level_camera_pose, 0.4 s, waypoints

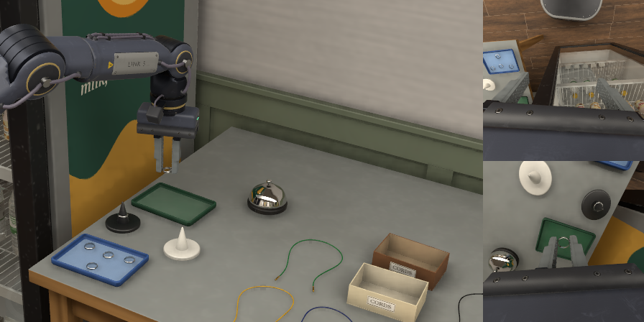R -105 721 1397, 0 100 0, -99 0 13, 20. L -490 532 1338, 0 100 0, -80 0 60, 110. Camera 846, 2 45 89, 100 -5 0
R474680599500600500401500513020 L377633585500600500420500560110

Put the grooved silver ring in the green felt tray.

R469697612500600500401500512000
